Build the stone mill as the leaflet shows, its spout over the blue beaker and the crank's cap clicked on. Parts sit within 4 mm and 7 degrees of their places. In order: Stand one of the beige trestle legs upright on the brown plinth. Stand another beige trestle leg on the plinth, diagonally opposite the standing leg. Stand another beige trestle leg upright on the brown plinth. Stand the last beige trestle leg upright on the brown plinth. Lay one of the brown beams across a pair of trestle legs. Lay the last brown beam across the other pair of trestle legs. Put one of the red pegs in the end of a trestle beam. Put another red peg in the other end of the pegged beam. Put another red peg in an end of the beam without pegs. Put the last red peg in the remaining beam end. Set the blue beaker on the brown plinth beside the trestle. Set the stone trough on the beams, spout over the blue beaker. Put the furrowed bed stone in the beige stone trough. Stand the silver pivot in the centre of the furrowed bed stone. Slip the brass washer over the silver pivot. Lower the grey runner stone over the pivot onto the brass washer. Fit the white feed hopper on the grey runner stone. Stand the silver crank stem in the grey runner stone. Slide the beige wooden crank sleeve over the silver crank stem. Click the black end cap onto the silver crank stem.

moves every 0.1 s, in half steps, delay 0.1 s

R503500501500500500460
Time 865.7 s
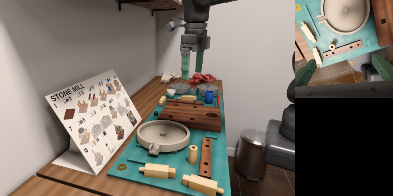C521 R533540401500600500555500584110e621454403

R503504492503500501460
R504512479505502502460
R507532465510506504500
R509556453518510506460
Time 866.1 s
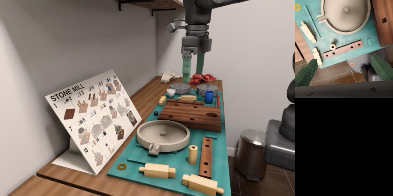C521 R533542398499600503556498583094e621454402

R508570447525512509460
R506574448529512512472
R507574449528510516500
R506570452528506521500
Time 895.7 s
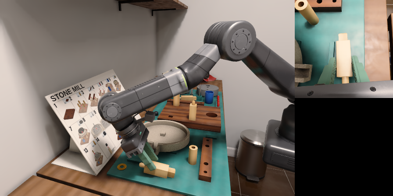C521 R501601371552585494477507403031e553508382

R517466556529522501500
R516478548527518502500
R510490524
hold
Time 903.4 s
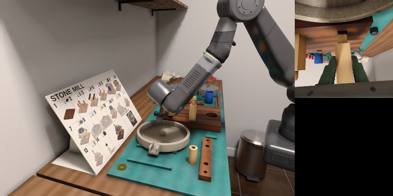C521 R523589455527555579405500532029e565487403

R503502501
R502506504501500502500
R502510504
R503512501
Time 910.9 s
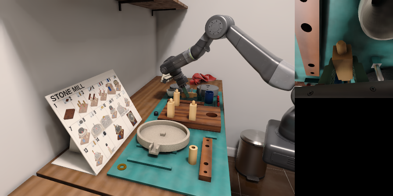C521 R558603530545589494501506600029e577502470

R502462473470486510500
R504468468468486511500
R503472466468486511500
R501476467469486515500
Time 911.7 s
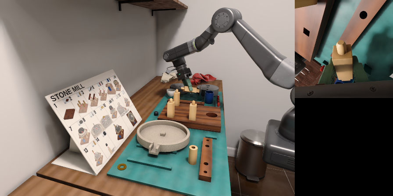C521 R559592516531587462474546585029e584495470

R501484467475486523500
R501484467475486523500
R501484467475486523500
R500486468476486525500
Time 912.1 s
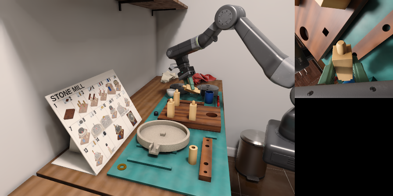C521 R559590510522584450459555573029e587493471

R501486465478488526500
R501486467479488528500
R502486469480488530500
R500484470482490529500
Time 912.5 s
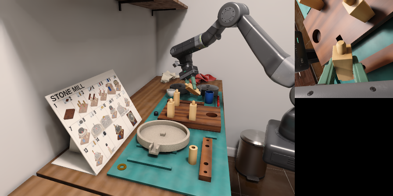C521 R559587503511578438441555559029e590491471

R500484468482490529500
R501484465483490531500
R501486467485490532500
R501486467485492532500
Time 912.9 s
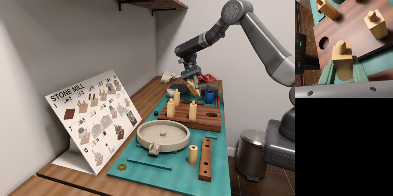C521 R559584497499570429425546547029e594488471

R501488465486492534500
R501490465489492535500
R502492462490494534500
R501498461490494534500
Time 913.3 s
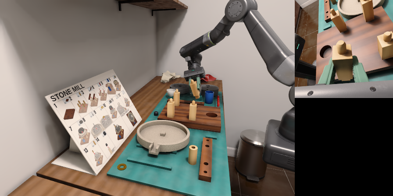C521 R559582489487561422412529538029e597485471

R502508462490494534500
R500518470492496534500
R502526478493496531500
R501528487495498524500
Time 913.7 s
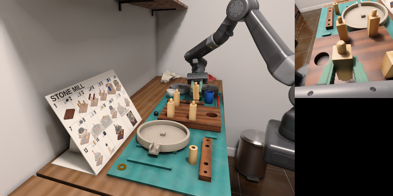C521 R559586482474550417406506533029e599486473

R499522492497498514500
R500512496
R501504497501500502500
hold
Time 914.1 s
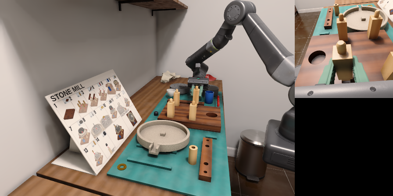C521 R558589481472547416405500532029e599489475

hold
R502500499
R502504499
R502508499498500501500
R501512497
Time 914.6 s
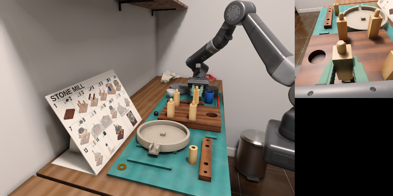C521 R559590481472547416405500532029e599489476

R501516497
R501520497
R501522497
R501522497
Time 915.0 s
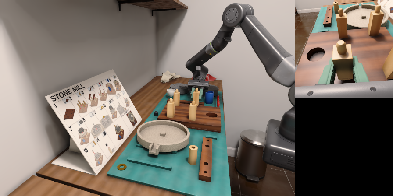C521 R559594482471546416405500532029e597492478

hold
R501504497
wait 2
R501504497502500499511
hold
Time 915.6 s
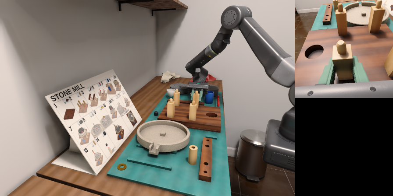C521 R559596482471546416405500532029e597493479

hold
hold
R501488497
R501470497500500500500
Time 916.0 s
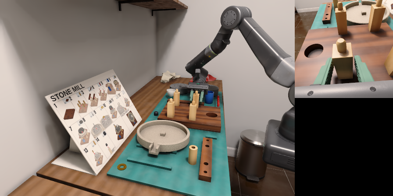C521 R559596481472546416405500532040e597493479

R501452497
R499440498
R499432498
R501430497
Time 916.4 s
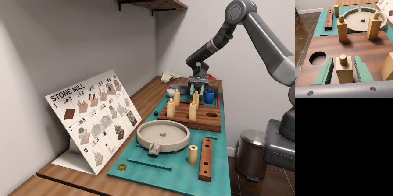C521 R559584482472547416405500532040e600486474

R502424488502498495500
R501418476505496487500
R496432450509494481510
R492464419512494476500
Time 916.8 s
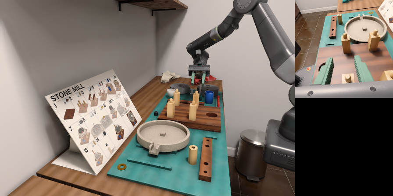C521 R559569478476551417405505531040e603478466

R492494402514492470500
R493516399515492468500
R495526405518492471500
R495528409523492473500
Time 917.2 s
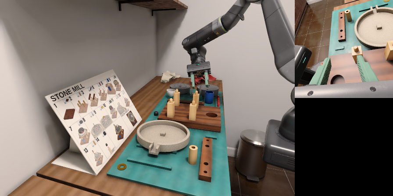C521 R557570458493563422407523527050e602469450

R496526413526492474500
R495526415526494474500
R495526420528494478500
R494524422532494482500
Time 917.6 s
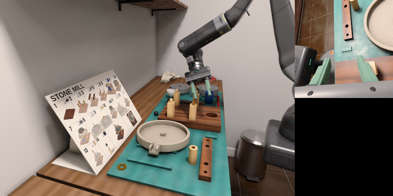C521 R555576439511576436411536528050e599465435

R494524422533494486500
R495524420535494490500
R493526421536494494500
R491524421536494498500
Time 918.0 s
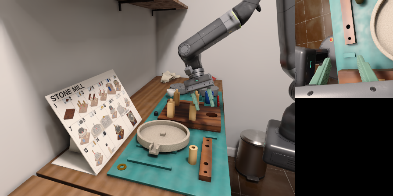C521 R554581422522588458413537533050e599462420

R488524420535494505500
R487526417532492510500
R487530412530492516500
R485536411526492520500
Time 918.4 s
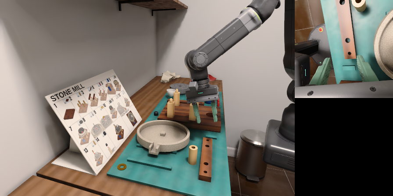C521 R551587404519597483410524537050e600461406

R483546418520492522500
R485562433514492524500
R490564456508492520500
R496552480505496513500
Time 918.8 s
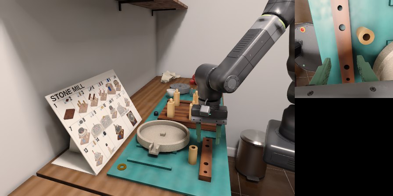C521 R547599387504600498406504533050e598463392

R498534496
R501514502
hold
hold
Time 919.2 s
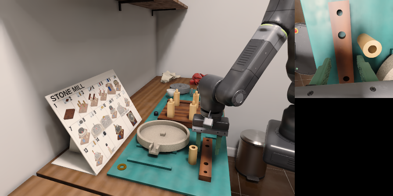C521 R547605386500600500405500532050e594466387

hold
hold
hold
R502500504
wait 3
R502510506501498502500
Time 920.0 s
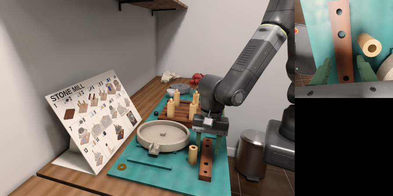C521 R547605386500600500405500532050e593466388

R503518507
R504522505
R501520502
R501518502
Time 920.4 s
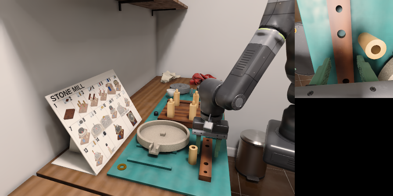C521 R547609387500600500405500531050e591468387

R501514502
R503508501
hold
hold
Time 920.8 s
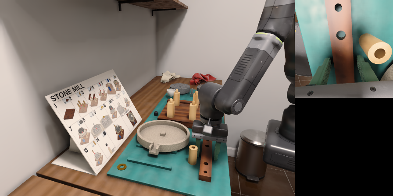C521 R547612387500600500405499531050e588470386

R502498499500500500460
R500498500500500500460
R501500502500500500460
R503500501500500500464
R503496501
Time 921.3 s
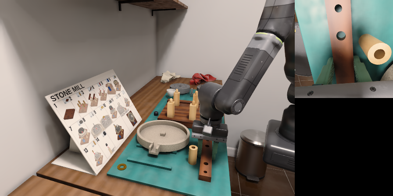C521 R547612387500600501405499531036e588470386

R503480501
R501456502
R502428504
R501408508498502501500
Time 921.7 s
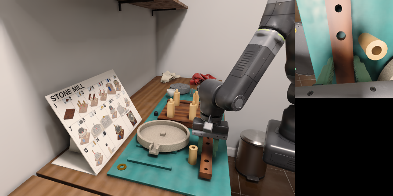C521 R547605387500600501405500531036e596465389

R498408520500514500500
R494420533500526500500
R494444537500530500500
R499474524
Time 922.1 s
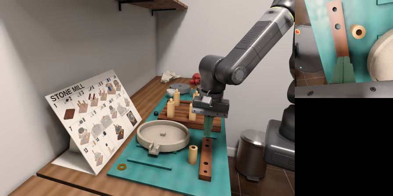C521 R546588391499600500409499541000e606459395

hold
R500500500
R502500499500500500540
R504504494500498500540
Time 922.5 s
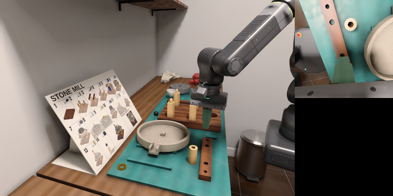C521 R546585394499600500412499547000e609458397

R505514485500496500540
R503536477500488500540
R504558472500482500540
R503568477499482498536
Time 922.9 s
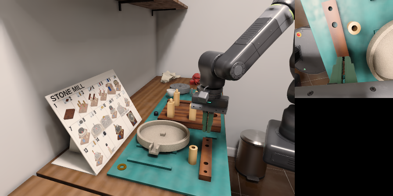C521 R546591390499600500409499542025e603461393

R505566485499484498500
R503552492498488501500
R503534497499492503500
R502514499
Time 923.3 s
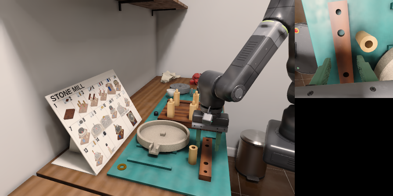C521 R547603387500600500405500533050e595465389

R503504501500500500500
hold
hold
R501508502
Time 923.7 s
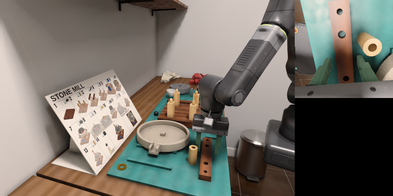C521 R547605387500600500405500531050e593466388

R502516504
R502520504
R502518504
R503518501
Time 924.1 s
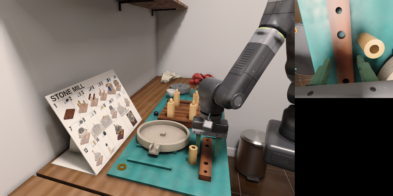C521 R547609387500600500405500531050e590469387

R503516501
hold
R501502502
hold
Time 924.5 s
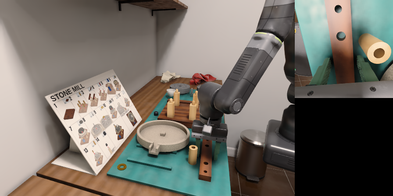C521 R547612387500600500405500531050e588470386

R503500501500500500460
R503498501500500500460
R503498501500500500460
hold
R500500500500500500462
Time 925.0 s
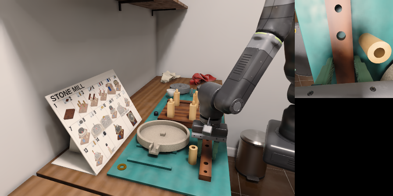C521 R547612387500600500405500531036e588470386

hold
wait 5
R503478501
R503454501
R502426504
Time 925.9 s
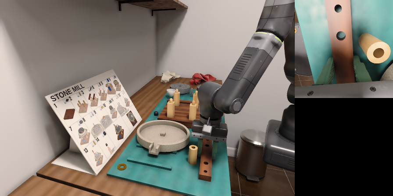C521 R547609387500600500405500531035e592467387

R499406509500502500500
R498398520500514500500
R495402535500526500500
R493416551499534498500
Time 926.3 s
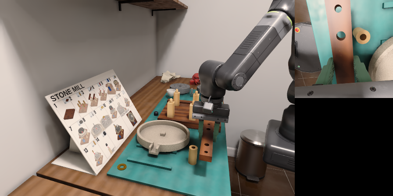C521 R546591389500600500407500535035e604460393

R489430561500536500500
R489446567502538499500
R490456569502538499500
R489462567500538500500
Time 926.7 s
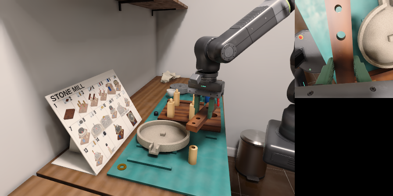C521 R544575403501600500421500562035e614456402

R490462565500538500500
R489464563502536499500
R489466563502536499500
R490466560501538502500
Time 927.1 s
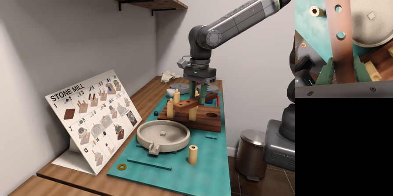C521 R542568416501600500439501579035e616455406

R492466560501538502500
R490464560500538500500
R489464561500538500500
R491466562502538499500
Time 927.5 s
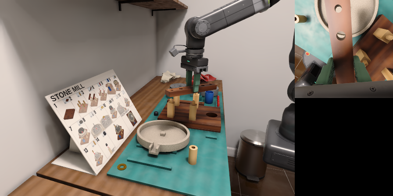C521 R539561429500600500464500593035e617455409

R492470564502536499500
R489480567500536500500
R488498570500538500500
R491532556500538500500
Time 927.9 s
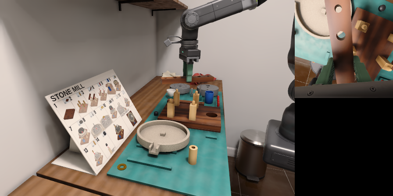C521 R537555443500600500492500600035e614456413

R494562537501538502500
R499582518503536501500
R502586506502532499500
R504570498500522500500
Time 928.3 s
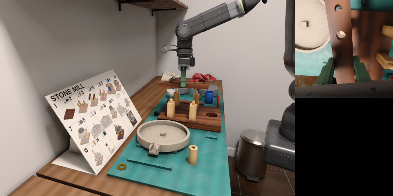C521 R535566452500600500520500598035e606459418

R502548499501512502500
R502522499501506502500
hold
hold
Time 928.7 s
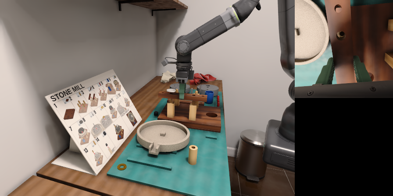C521 R535578452500600500532500595035e600462419

hold
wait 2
R503496497
hold
hold
